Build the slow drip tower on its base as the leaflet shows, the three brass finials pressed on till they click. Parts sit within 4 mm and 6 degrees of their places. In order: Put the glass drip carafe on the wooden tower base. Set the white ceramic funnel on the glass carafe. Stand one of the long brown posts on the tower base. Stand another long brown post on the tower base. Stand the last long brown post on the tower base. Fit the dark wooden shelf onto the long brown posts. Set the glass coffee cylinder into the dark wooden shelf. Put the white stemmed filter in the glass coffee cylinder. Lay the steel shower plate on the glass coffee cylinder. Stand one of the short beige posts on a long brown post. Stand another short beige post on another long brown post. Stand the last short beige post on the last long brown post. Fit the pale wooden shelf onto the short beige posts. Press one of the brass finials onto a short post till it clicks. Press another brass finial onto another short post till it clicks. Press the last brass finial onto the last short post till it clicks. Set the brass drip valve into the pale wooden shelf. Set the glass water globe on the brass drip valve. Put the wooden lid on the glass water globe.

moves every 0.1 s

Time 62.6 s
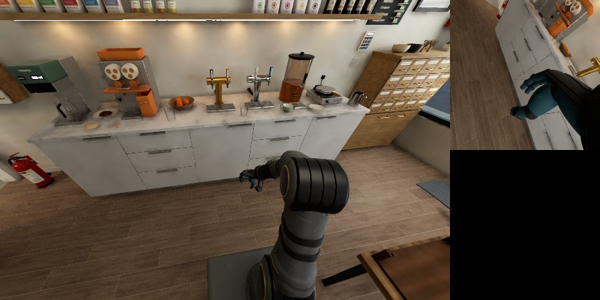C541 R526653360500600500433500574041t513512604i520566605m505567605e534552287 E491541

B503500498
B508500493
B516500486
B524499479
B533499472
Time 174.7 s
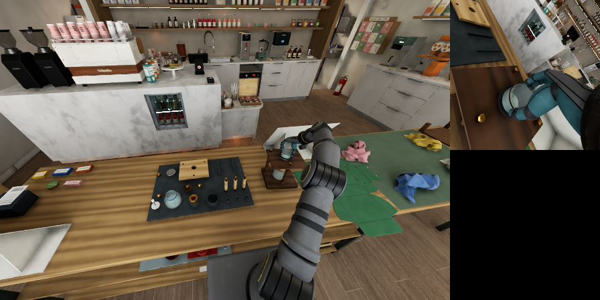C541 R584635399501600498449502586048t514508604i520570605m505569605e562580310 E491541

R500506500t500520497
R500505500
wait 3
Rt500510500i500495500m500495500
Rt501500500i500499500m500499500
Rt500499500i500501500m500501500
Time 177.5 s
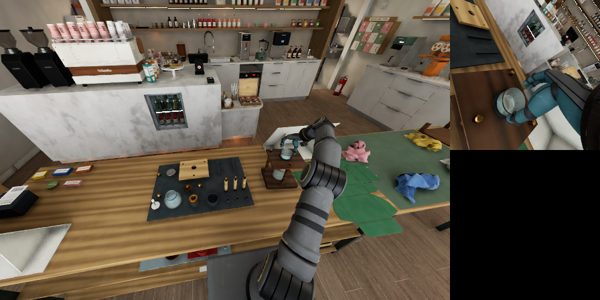C541 R584630399501600498449502586067t513500605i520579605m505579605e562579310 E491541

Rt500496500i497505500m499480493
Rt500493499i495508499m499463475
Rt500492499i494508499m500466462
Rt500494499m501481467
hold
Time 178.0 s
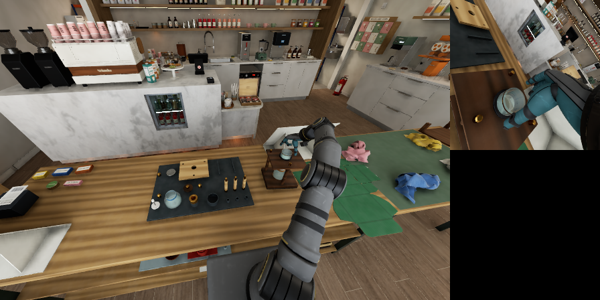C541 R584630399501600498449502586060t513491604i514589604m505538569e562579310 E491541

hold
Rm500499498
R499499500t500502501i500497501
R493495498500499500500t500508501i500492501m500500499
R484490496500498500500t500512501i500488501
R470487492500496500500t500511501i500490500
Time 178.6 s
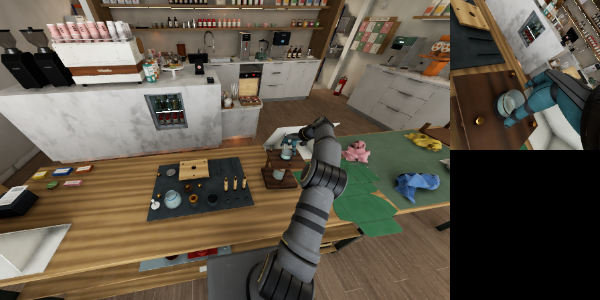C541 R582629398501600498449502586050t513496604i513579607m505537562e561578309 E491541

R456487488500494500500t500509500
R444489485500493500500t500505499i500494499
R437492482500492500500t500503498i500491499
R434494481500491501500t500507499i500490499
R432496481500491501500t500510500i500490500
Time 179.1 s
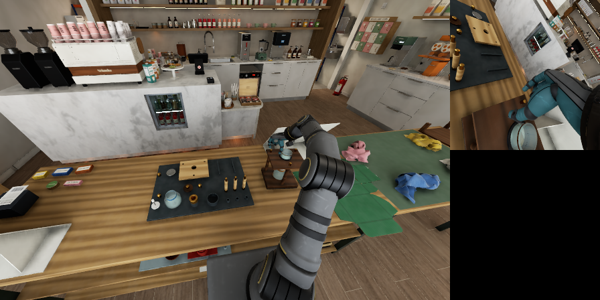C541 R560625393502600499441502580031t513508604i513565605m505537562e552564301 E491541

R432497481500490501500t500511500i500496500
R432498481499490500500t500509500i500496500
R432499481499489500500t500503499i500495499
R432501481499490500500t499500500i500499500
R431502481500489501500t500501500i499500500
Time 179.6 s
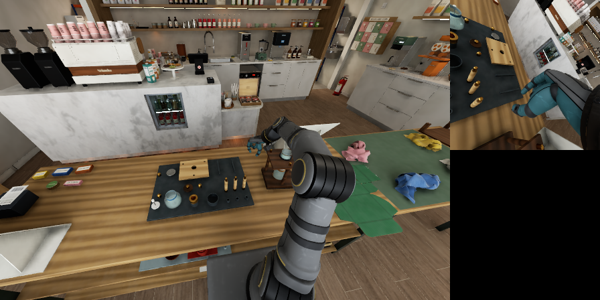C541 R532624386502600499430502571017t513518604i513558605m505537562e543557295 E491541

R432503481500489501500t500508499i500494499m500500499
R432503481500489501500t500502500i499500500m500500501
R432504481500489501500t500504500i500497500m500500501
R433505481500489500500t500498501i500503501
R433506481500489500500
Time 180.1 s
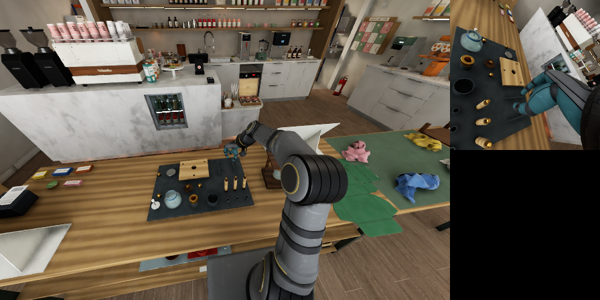C541 R503626379501600500419501559012t513522604i513556605m505536563e536554292 E491541

R433507481500489500500t500498500
R432508482500488501500
R433509482500488501500
R433510482500488501500
R433511482500489501500
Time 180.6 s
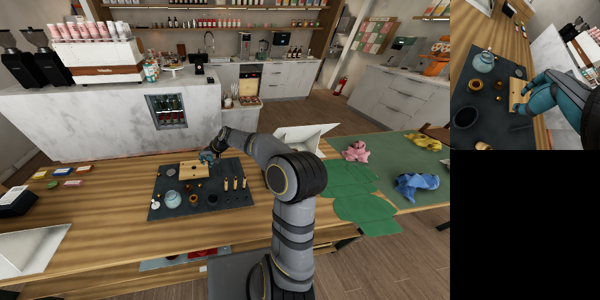C541 R475629372501600500411501545015t513520604i513558605m505537563e530556296 E491541

R433513481500489501500
R434515481500489501500
R434516481500489500500
R435518482500490500500
R435520482501490501500
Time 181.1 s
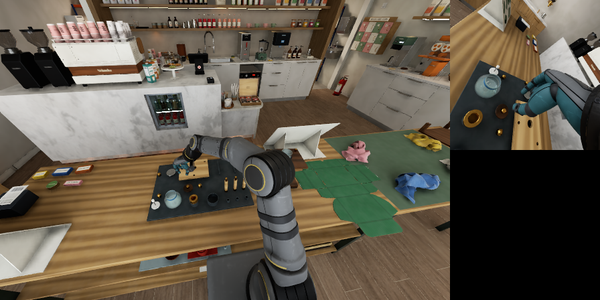C541 R447636364501600499405501530015t513520604i513558605m505537563e520562303 E491541

R437523483501490501500
R438526483501490501500
R440530483500490501500
R442534483500491501500
R447541485500491501500
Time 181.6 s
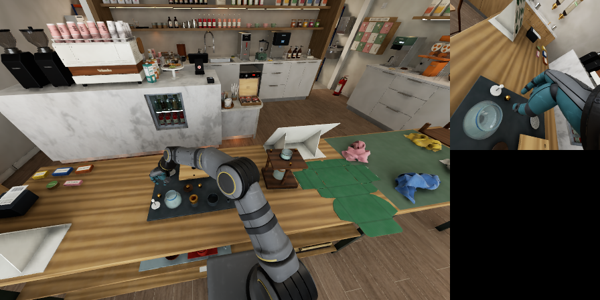C541 R421647358501600500401501516015t513520604i513558605m505537563e504575309 E491541

R453545487501492501500
R465547491501492501500
R476544494501494501500
R488536497500496501500
R495526499500497501500
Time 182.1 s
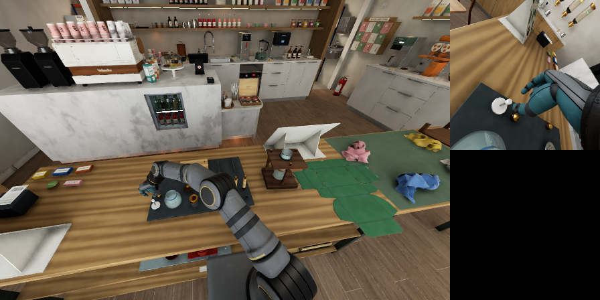C541 R406665354500600500400500506015t513520604i513558605m505537563e493593312 E491541

R499514500
hold
hold
hold
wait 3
R502499501
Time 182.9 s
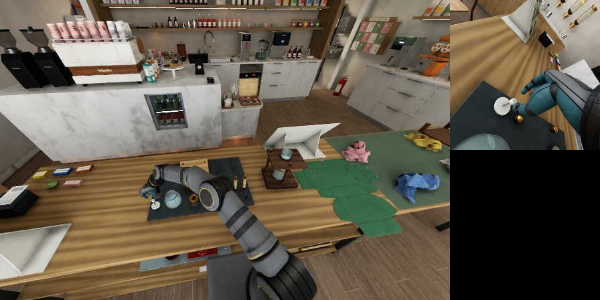C541 R405669354500600500400500504015t513520604i513558605m505537563e492596313 E491541

hold
hold
hold
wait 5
R501504499
R501509499
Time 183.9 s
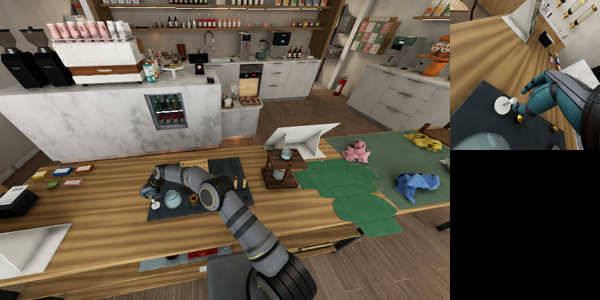C541 R406670354500600500400500504015t513520604i513558605m505537563e492596313 E491541

R501513499
R501513500
R501509500
R501505500
hold
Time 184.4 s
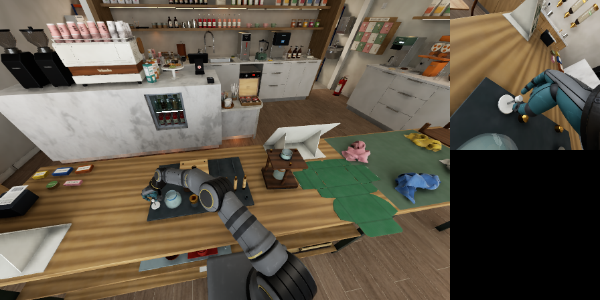C541 R406674354500600500400500504015t513520604i513558605m505537563e492598313 E491541

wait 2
Rt500503500i500497500
Rt500505500i500495500
Rt500505500i500494500
Rt500504500i500494500
Rt500504500i500494500
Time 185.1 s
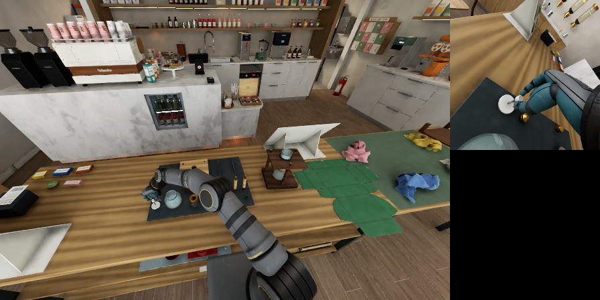C541 R406674354500600500400500504007t513525604i513552606m505537563e492599313 E491541

Rt500504500i501494500
Rt500504500i501494500
Rt500502499i501496498m500500499
Rt500506498i501492497m500500498
Rt500508497i501492496m500500497
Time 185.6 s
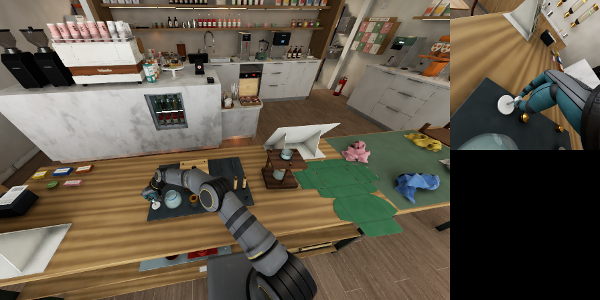C541 R406674354500600500400500504003t513526605i514548605m505537562e492599313 E491541

R501499500t501510497i501492497m500500497
Rm500500497
Rt501509498m500500497
Rt501508498
Rm500500497
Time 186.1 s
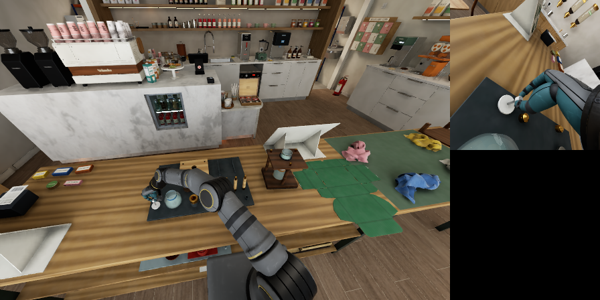C541 R406674354500600500400500504003t513527604i513548605m505537557e492598313 E491541

hold
hold
R501490500500501500500t501509498m500500498
R502479500500502500500
R504463501500504500500
R509451502500506500500m500501498
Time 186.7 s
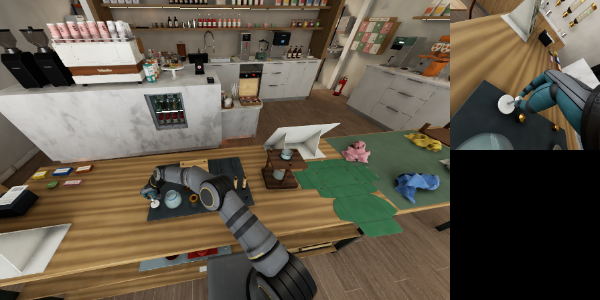C541 R406668354500600500400500506003t513527605i513548605m505537554e493594313 E491541

R516441505500508500500
R523437506500509500500
R531437508500510499500
R539441510500510499500
R546446513500511499500
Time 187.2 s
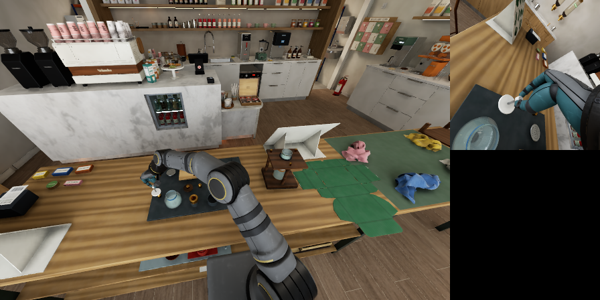C541 R416644356500600501402500519003t513527605i513548605m505538553e501575308 E491541

R552451515499511500500
R557457516499512500500
R560462517499512500500
R563467517500512499500
R565471518500512499500t502509497i501492498
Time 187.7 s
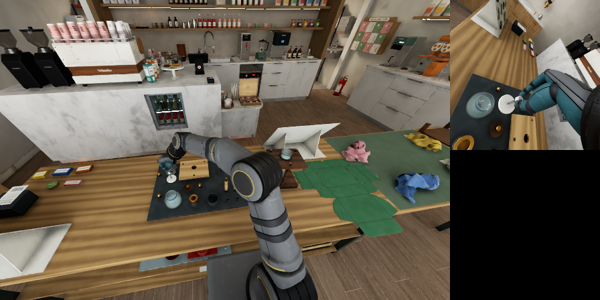C541 R438626362500600500407500536003t513527605i513548605m505538553e516561300 E491541

R566474518500512499500
R567477519500512500500
R568480519499513500500
R569483519499513500500
R569486519499513499500
